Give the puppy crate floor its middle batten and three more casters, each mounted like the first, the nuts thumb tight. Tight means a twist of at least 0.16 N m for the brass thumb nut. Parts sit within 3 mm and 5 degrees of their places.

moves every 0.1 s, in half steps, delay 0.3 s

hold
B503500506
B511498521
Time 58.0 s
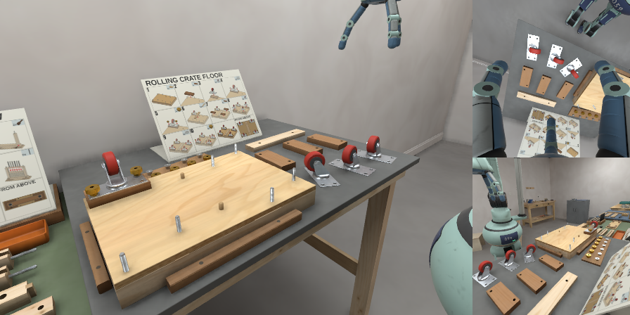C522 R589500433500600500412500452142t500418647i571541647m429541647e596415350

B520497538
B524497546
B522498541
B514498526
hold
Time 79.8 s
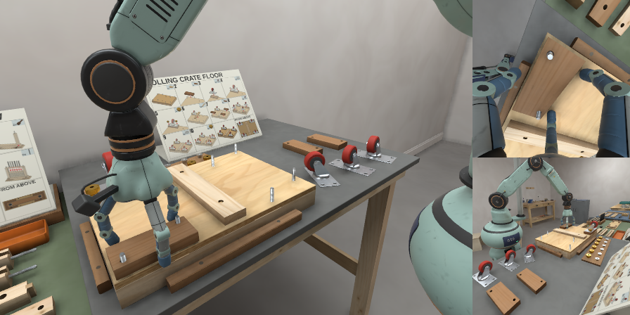C522 R462568338497600502441496580101t500440647i550529647m450529646e527447343

R535452553500482500500
R555460582501472498500
R566470597499466497500
R570478602499464497500
R573486605502464496500
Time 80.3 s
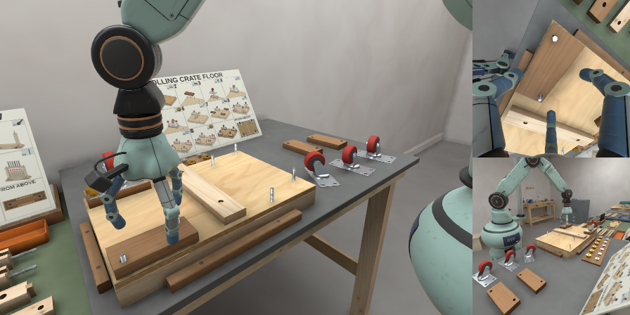C522 R467560347496600502433496574100t500442647i550529647m450529647e535438349

R572492607502464496500
R572494607502464496500
R573496605501464498500
R571500604501464498500
R573502608504464497500
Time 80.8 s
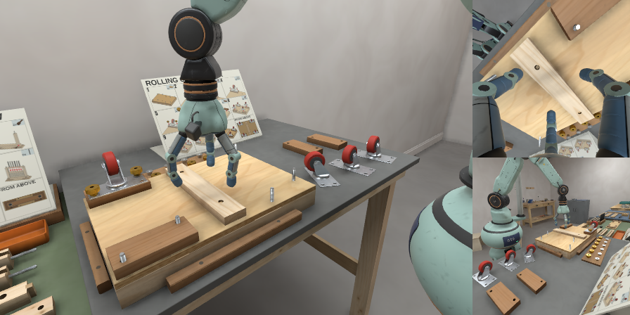C522 R485556372497600501413497550100t500442647i550529647m450529647e546432359

R573504608504464497500
R573506605501462498500
R572508607501462498500
R572508607502464496500
R573512605502464496500
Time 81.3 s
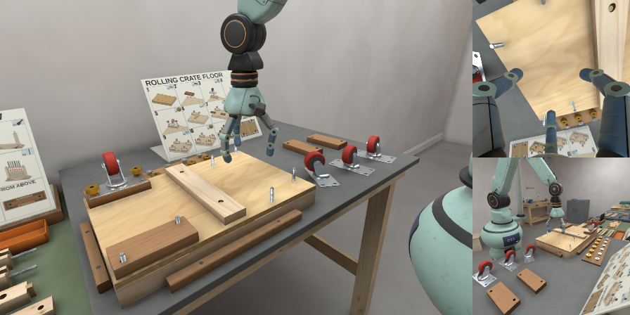C522 R507556404498600500401498514100t500442647i550529647m450529647e558430373

R573514605501464498500
R572516607501464498500
R570518606504464497500
R570522606503464499500
R569526603501464498500
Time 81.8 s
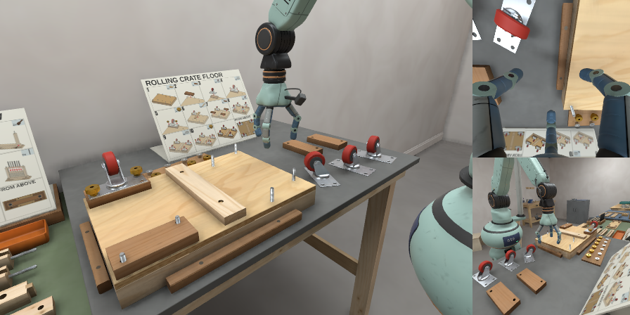C522 R525558430498600499402498482100t500442647i550529647m450529647e563433383

R567534598501466498500
R560540587501470498500
R544542565503478499500
R525538538503488499500
R510524515
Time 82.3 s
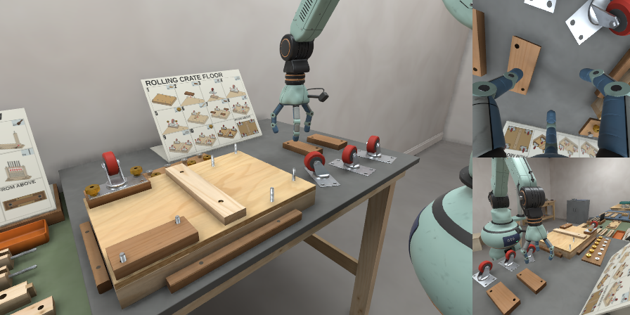C522 R544564458499600499413499450100t500442647i550529647m450529647e569443400

R503508504
hold
hold
R498520499501498498500
R498542499
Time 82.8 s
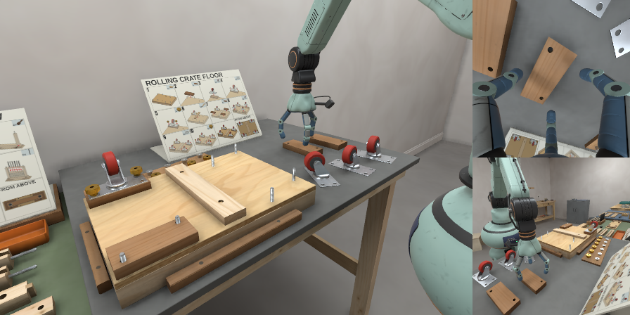C522 R551572468500600500419500441100t500442647i550529647m450529647e571451407

R500546500
R500536500
R500520500
hold
hold
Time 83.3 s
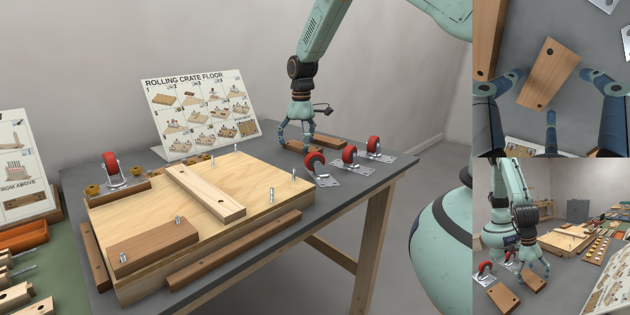C522 R551580468501600500420500440100t500442647i550529647m450529647e569456410

hold
Rt500513500i490494500m510494500
hold
Ri490494500m510494500
Rt500493500i496497500m504498500
Rt500500499i499499500
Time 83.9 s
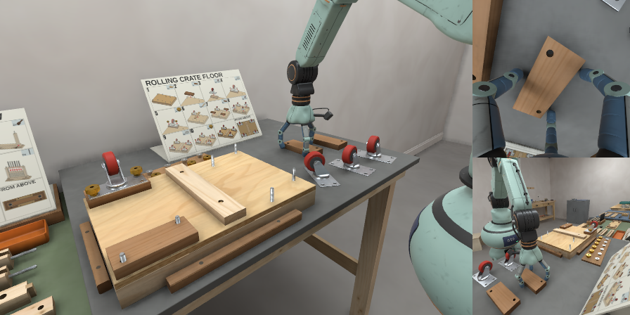C522 R551581468501600500420501440090t500448647i546527647m454527647e569456411

Rt500505499i495496499m505497499
Rt500512498i490494498m510494498
Rt500510499
Rt500511499i491494499m508494499
Rt500511499i495494499m505494499
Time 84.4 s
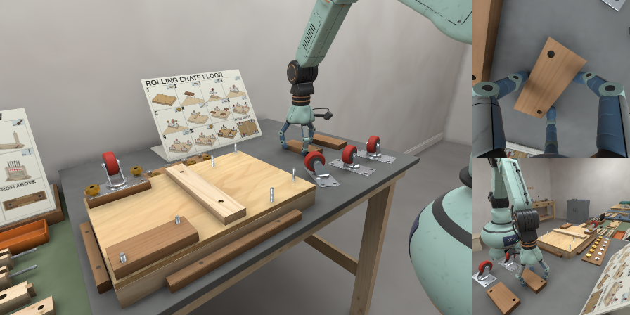C522 R551581468501600500420501440076t500452646i539523646m461523646e569456411

Rt500509499i498495500m502494500
Rt500507499i501495500m499495500
Rt500506499i503496500m497496500
Rt500509499i500494499m501494499
Rt500512499i497493499m503492499
Ri497492499
Rt500511499
R500490500
R498472499500502500500
R488452489500510500500
R470436475500524500500i499493499m501492499
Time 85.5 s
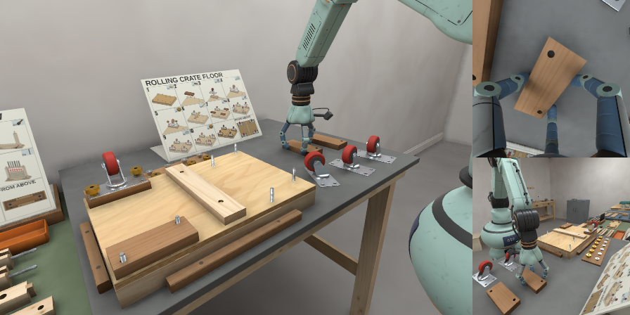C522 R551581468501600500420501440070t500453647i534522646m466522646e569456410

R449432461500542500500
R431434447500556500500
R420442438500564500500
R415450434499570502500i500492499
R414456433497572501500
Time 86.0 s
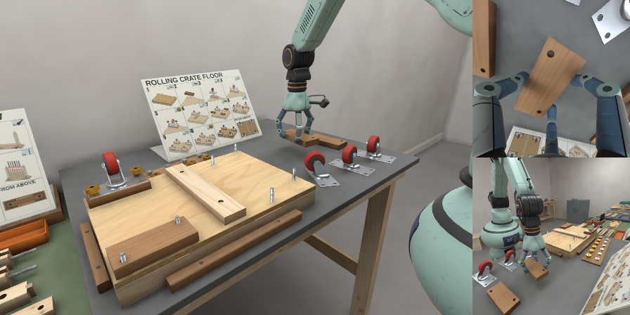C522 R542566461501600501408501461070t500452647i534521646m465521646e567445400

R414462433497572501500
R414466433499572502500
R412470432499572502500
R415478434497570501500
R420484438498566499500
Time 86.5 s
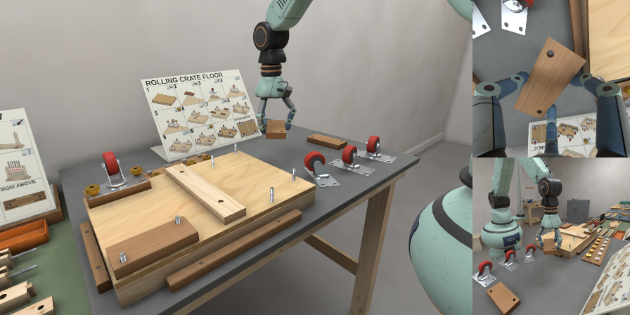C522 R522554445501600500402501520070t500452647i535521646m465521646e561438389

R435494449500554500500
R454506464499538502500
R475510479499524502500
R489504494
hold
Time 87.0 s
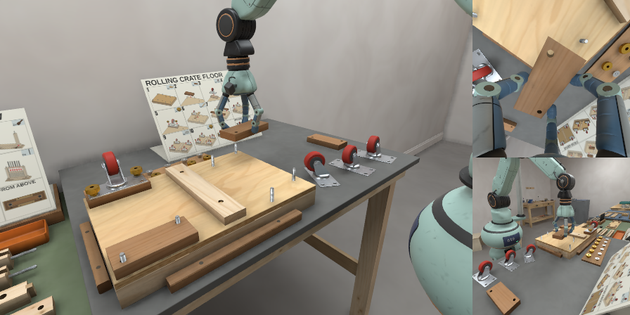C522 R499549427501600500435500576070t500452647i535521646m465521646e552438380

R500500500
hold
R494500503
R481500510
R466510516
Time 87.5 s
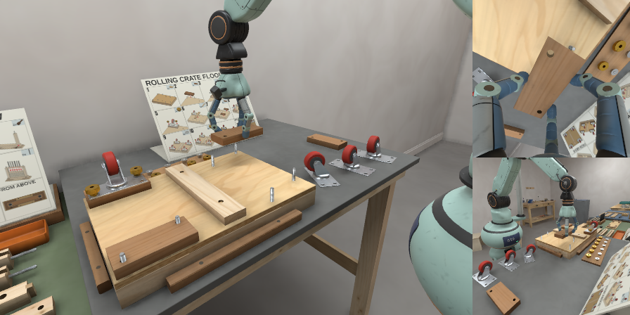C522 R496550425500600500440500580070t500452647i535521646m465521646e551438380

R458526518499500502500
R463532518499502502500
R475532512
R489522503
R497508501
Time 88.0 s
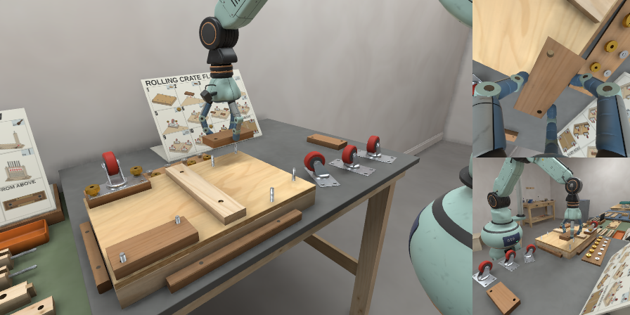C522 R488555429500600499441501580070t500452647i535521646m465521646e545446384

hold
R500500500
hold
R500504500
R500510500
R500512500
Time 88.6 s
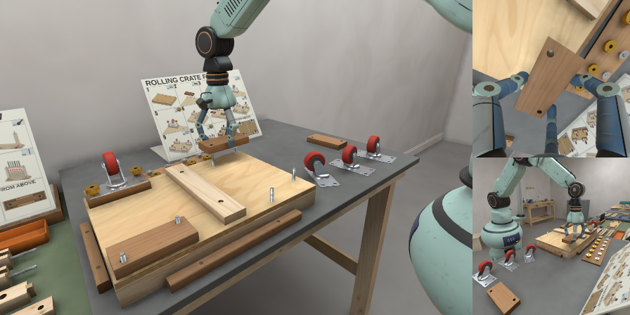C522 R486558430500600499441500581070t500452647i535521646m465521646e543448385

R500510500
R500510500
R500510500
R500508500
hold
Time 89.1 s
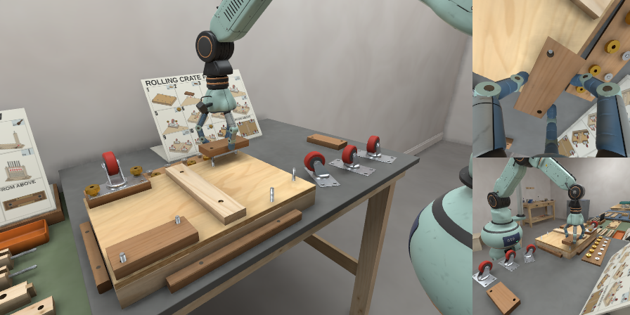C522 R486561430500600499441500581070t500452647i535521646m465521646e543449386

hold
hold
R500516500
R500530500
R500532500
R500526500
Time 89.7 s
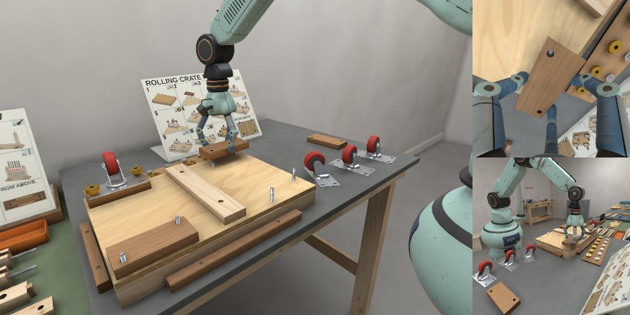C522 R486562430500600499441500581070t500452647i535521646m465521646e542450386

R501514498
R501504498
hold
hold
Rt500506499i500497500m500496500
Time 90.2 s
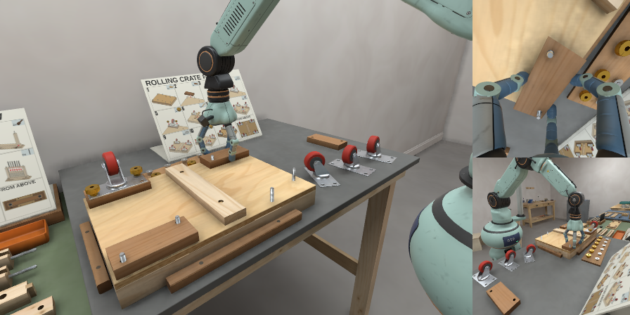C522 R486568430500600499441500581070t500452647i535521646m465521646e540453388

Rt500501500i500500501m501500500
Rt500498500i502501500m498501500
Rt500496500i504502500m496502500
Rt500490500i513506500m487506500
Rt500487500i517508500m483508501
Rt500494500i512506500m488505501
Rm494502500
Rt500503500i501500500
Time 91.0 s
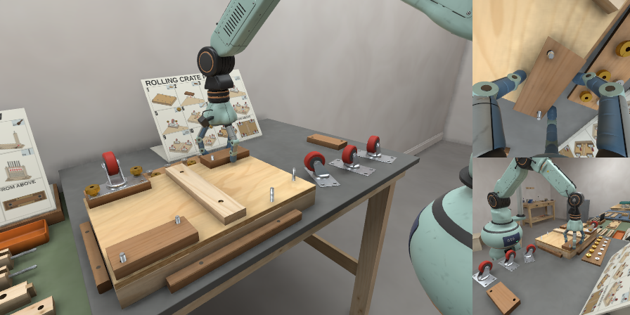C522 R486569430500600499441500581092t500442647i545527647m456527646e540453388

hold
R504490502500498500500
R508468507500494500500
R529456518500484500500
R561454535500470500500
R584464550500458500500
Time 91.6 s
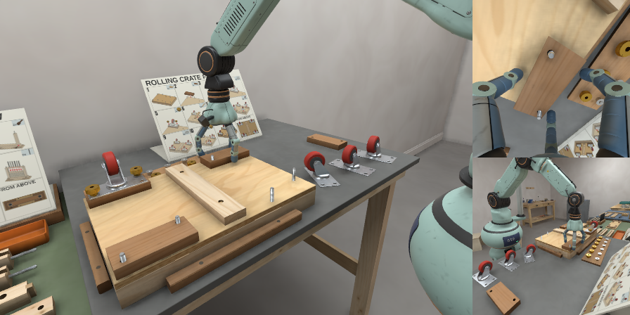C522 R487567430500600499440500580100t500442647i551529646m450529646e542451387

R595476556501450498500
R602488560501446498500
R602496560501448498500
R604500561501448498500
R600502559500448500500
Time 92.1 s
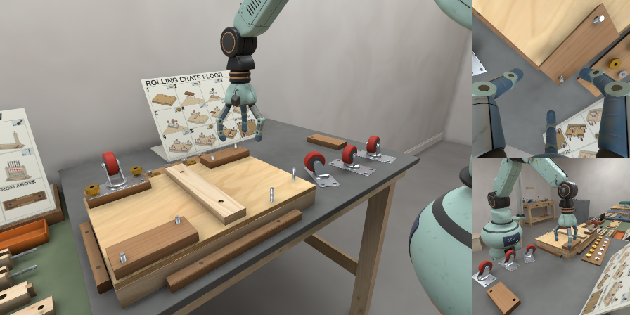C522 R504557440500600500418500558100t500442647i551529646m450529646e552444389

R600508559499448497500
R602510560501446498500
R600512559501448498500
R600516559501448498500
R600520559501448498500
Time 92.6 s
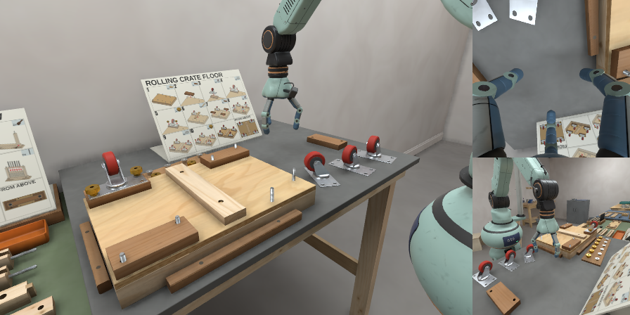C522 R532558457500600499401500511100t500442647i551529646m450529646e565442397

R600524559501448498500
R595528556500450500500
R586532551502454501500
R573534542503462499500
R549534527501474498500
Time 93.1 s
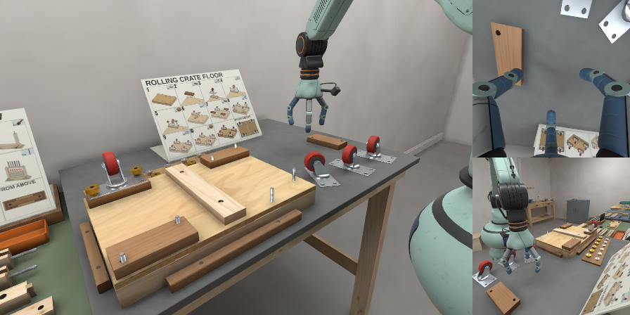C522 R560563473500600499408500462100t500442647i551529646m450529646e576447407

R525526513501486498500
hold
hold
hold
hold
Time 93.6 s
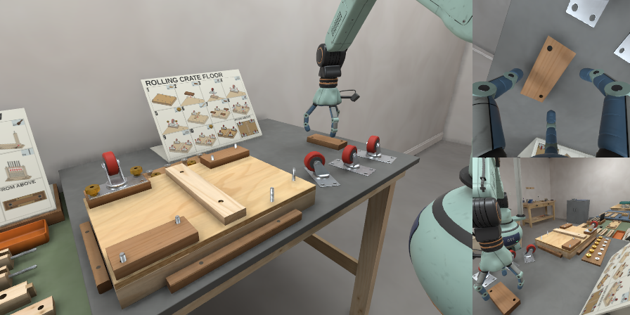C522 R577571482500600499423500436100t500442647i551529646m450529646e584456415

R500522500500502500500
R501544498
R501548498
R501538498
R500522500
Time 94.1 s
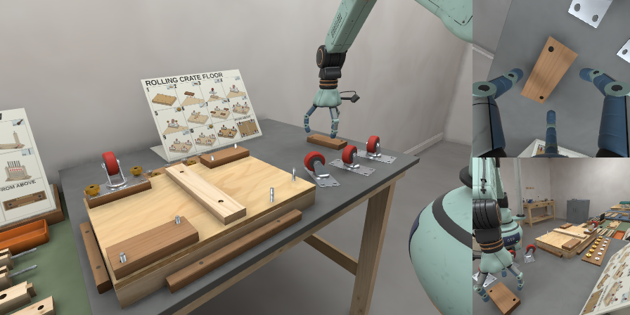C522 R577574482501600500423500436100t500442647i551529646m450529646e583458416

hold
hold
hold
Rt500511500i489494500m511494500
hold
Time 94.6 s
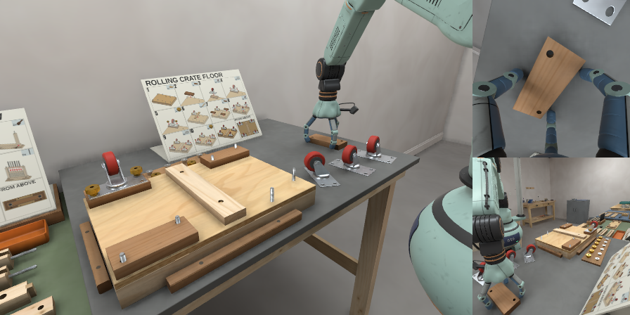C522 R577581482501600500423500436100t500442647i551529646m450529646e583461418

Rt500510500i489494500m510494500
Rt500495500i496498500
Rt500497500i496497500m505497500
Rt500502499i492495499m508495499
Rt500509499i488493498m512493498
Rt500509499i489494498m510494498
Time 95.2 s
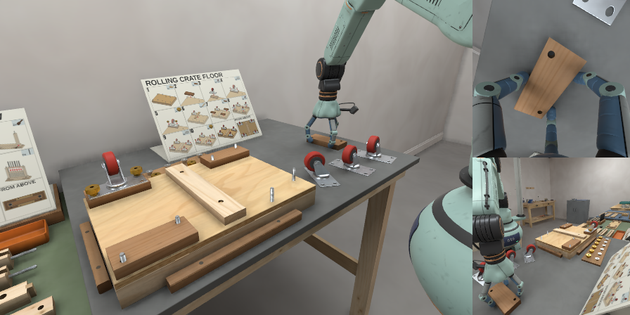C522 R577581482501600500423500436079t500449647i540523647m460523646e583461418

Rt500510499i492494498m509494498
Rt500509499i496495499m504495499
Rt500507499i501496500m500496500
Rt500506500i503496501m497496501
Rt500505500i503497501m497497501
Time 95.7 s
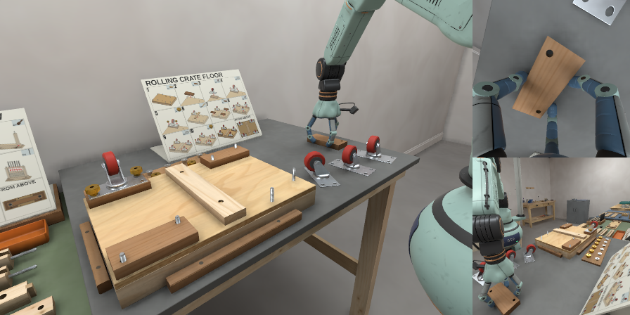C522 R577581482500600500423500436067t500450647i531520646m469520646e583461418

Rt500504500i503498501m497498501
Rt500504500m497498500
Rt500508499i499495499m501495499
Rt500511499i495492498m505492498
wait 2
R499490497
R499472497502502501500
R493452483502508501500
R482440458500518500500i493495498m507495498
R470436434498530499500
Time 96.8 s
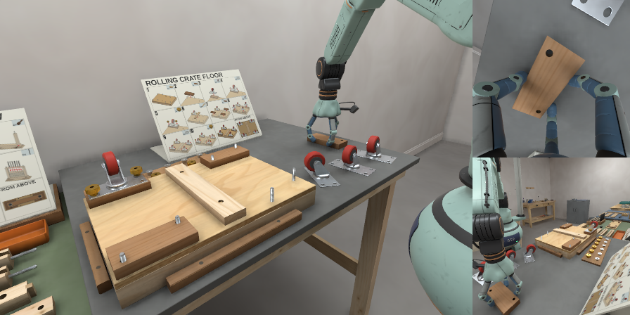C522 R577578482500600500422500437067t500450647i532519646m469519646e583459417

R463442414498538499500
R458450402500544500500
R456456397499546502500i498493499m502493499
R454462396497546501500
R453466395497548501500
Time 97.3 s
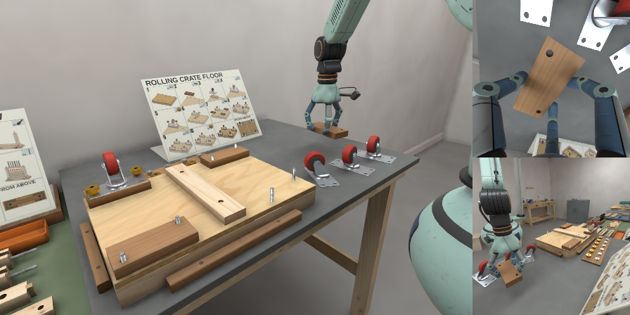C522 R568563463500600501407501463063t500451647i528520645m472520645e580440401

R452470392497548501500
R454472391497548501500
R453476393497548501500
R452478392497548501500i499493499m501492499
R452480392497548501500
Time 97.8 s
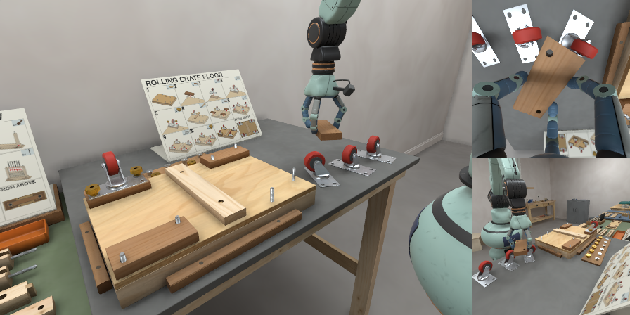C522 R556554434500600501400500507063t500450647i529520645m472520645e577426380

R451482389497550501500
R453486390497548501500
R453490390497548501500
R453494390497548501500
R456500397497546501500i500492499m501492499
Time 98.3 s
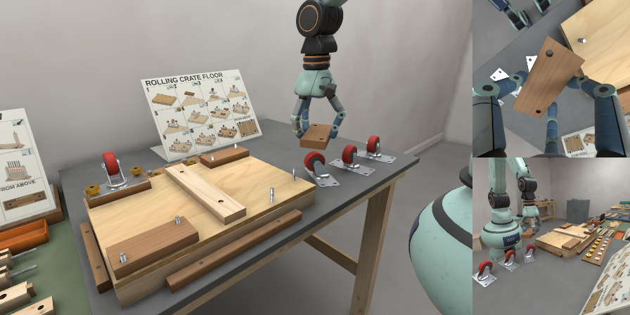C522 R543549404500600501414500550063t500450647i529519645m471519645e578418363

R463506414497538501500
R473516440497526501500
R484516466497516501500
R493508487m500493500
hold
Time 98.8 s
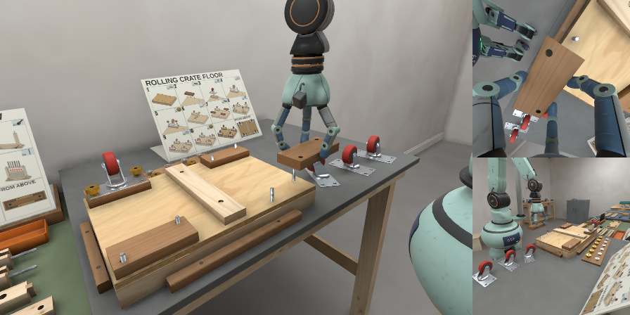C522 R532549379501600501438500579063t500450647i529519646m471519645e577417356

R500500500499500502500
hold
hold
R484500509
R467502519
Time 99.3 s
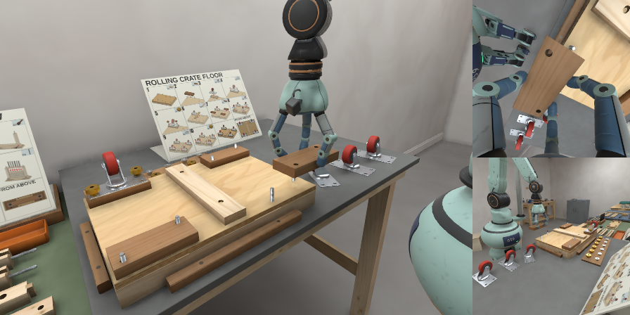C522 R532550378500600500441500581063t500450647i529519646m471519646e576417356

R454514525
R450526530
R461532522
R478530511501500503500
R491518504i501493500m500492499
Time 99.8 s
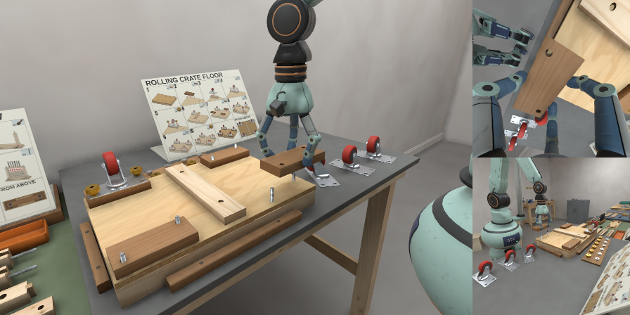C522 R524553382500600500441500580063t500450647i529519646m471519646e571419359

R499504502
hold
hold
R506504494
R510508490
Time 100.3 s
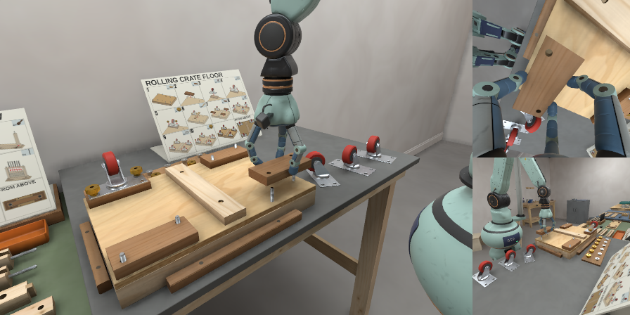C522 R520558385499600500441499580064t500450647i529519646m471519646e563423363

R507510490
R503510495501500498500
R501512498
R500512500
hold
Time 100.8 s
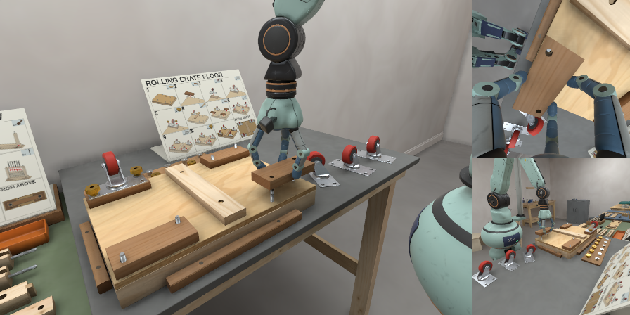C522 R521559383499600500441499580063t500450647i529519646m471519646e563423363

R502502501
hold
R500500500
R498502499
R500516500
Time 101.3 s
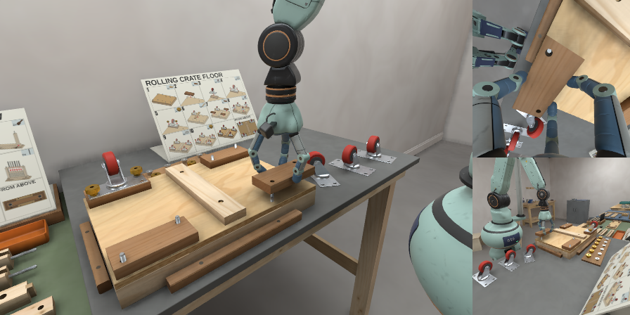C522 R521561383500600501441499581063t500450647i529519646m471519646e561424364

R500528500
R500530500
R500526500
R501514498
hold
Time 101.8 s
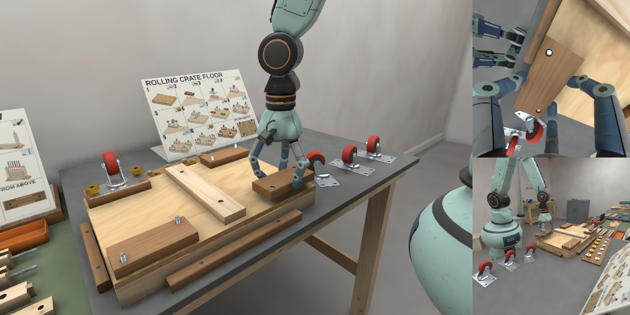C522 R521566383500600501441499580063t500450647i529519646m471519646e558427366

R500500500
hold
Rt500508499i499496499m500496499
Rt500503500i500498500m500498500
Rt500499500i501501500m499501500
Rt500497500i503502500m497502500
Rt500495500i505502500m495502500
Rt500486500i522510500m478510500
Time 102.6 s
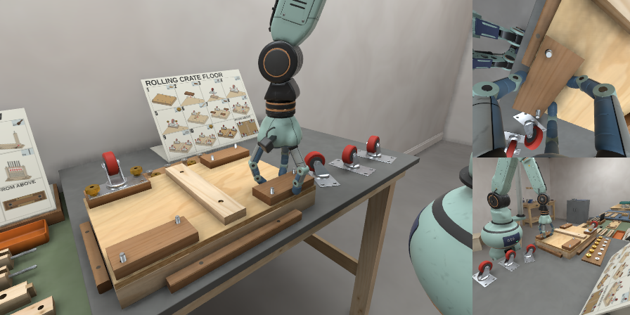C522 R521568383500600501441499581064t500449647i529519646m471519646e556428367

Rt500490500i519509500m481509500
Rt500497500i514507500m486507500
Rt500506500m495502500
Ri501500500
R502496501500498500500
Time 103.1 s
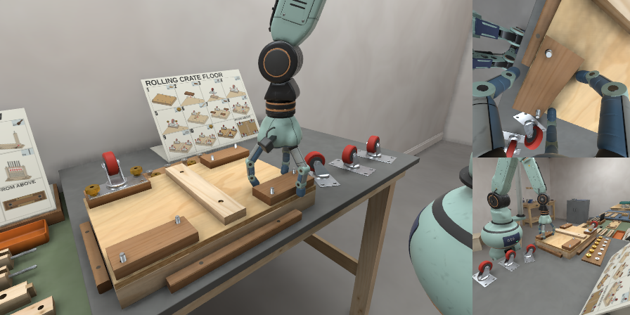C522 R521568383500600501441499581100t500437647i548528646m452529646e556428367

R505476507500492500500
R514456517500482500500
R536454538500460500500
R556464560500438500500
R564476571500426500500
